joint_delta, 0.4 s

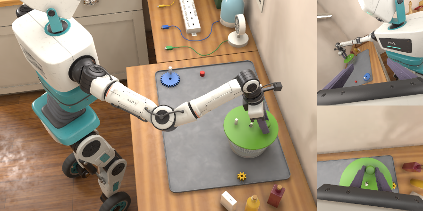R joints 64 75 -34 59 -121 93 23, 448 -737 1054, 24 -26 -94, -75 -66 0, 38. L joints 86 38 -45 93 -38 91 -64, 349 52 1299, -40 -80 -44, -75 56 -34, 128. Torso joints 391. Base. Camera -345 -1171 2299, 36 49 -79, 76 -65 -6

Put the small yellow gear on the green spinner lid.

R521494499497486516501514 B500500500
